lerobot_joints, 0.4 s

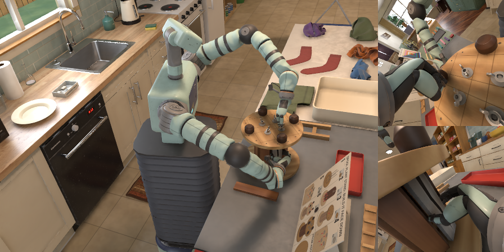R joints 79 47 -120 81 43 53 88, 471 -67 117, -39 88 -27, 91 41 0, 40, tips 15 13 104, 19 65 105, 4 65 105. L joints 122 31 -122 80 -16 50 89, 474 -44 272, 0 0 -100, 18 98 0, 0, tips 18 -37 67, 15 -40 104, 5 -37 62. Torso joints 295. Base. Camera 415 -1307 1234, -22 77 -60, 98 19 -11
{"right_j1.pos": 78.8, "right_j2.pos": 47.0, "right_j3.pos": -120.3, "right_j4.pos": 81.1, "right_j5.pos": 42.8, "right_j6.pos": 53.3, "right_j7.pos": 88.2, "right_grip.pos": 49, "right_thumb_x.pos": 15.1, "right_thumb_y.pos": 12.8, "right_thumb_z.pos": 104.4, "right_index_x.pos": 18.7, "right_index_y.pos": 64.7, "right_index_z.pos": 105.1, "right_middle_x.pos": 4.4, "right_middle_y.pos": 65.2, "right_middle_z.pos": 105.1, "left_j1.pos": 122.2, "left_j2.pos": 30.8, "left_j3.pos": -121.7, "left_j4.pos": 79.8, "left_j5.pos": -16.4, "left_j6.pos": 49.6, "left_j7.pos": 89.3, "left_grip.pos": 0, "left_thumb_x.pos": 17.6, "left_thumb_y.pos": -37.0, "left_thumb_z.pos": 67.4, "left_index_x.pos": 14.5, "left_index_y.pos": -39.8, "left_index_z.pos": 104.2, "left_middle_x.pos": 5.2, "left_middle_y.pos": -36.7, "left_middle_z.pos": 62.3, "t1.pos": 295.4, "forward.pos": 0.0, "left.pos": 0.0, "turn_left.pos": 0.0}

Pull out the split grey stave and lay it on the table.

{"right_j1.pos": 78.6, "right_j2.pos": 46.7, "right_j3.pos": -120.4, "right_j4.pos": 80.8, "right_j5.pos": 42.8, "right_j6.pos": 53.1, "right_j7.pos": 88.3, "right_grip.pos": 31, "right_thumb_x.pos": 14.4, "right_thumb_y.pos": 51.9, "right_thumb_z.pos": 90.4, "right_index_x.pos": 17.3, "right_index_y.pos": 39.1, "right_index_z.pos": 97.2, "right_middle_x.pos": 4.3, "right_middle_y.pos": 51.1, "right_middle_z.pos": 101.3, "left_j1.pos": 122.3, "left_j2.pos": 22.3, "left_j3.pos": -120.0, "left_j4.pos": 68.7, "left_j5.pos": -16.3, "left_j6.pos": 54.2, "left_j7.pos": 91.5, "left_grip.pos": 0, "left_thumb_x.pos": 17.3, "left_thumb_y.pos": -36.8, "left_thumb_z.pos": 67.8, "left_index_x.pos": 14.0, "left_index_y.pos": -39.9, "left_index_z.pos": 104.2, "left_middle_x.pos": 5.4, "left_middle_y.pos": -37.0, "left_middle_z.pos": 62.9, "t1.pos": 295.1, "forward.pos": 0.0, "left.pos": 0.0, "turn_left.pos": 0.0}
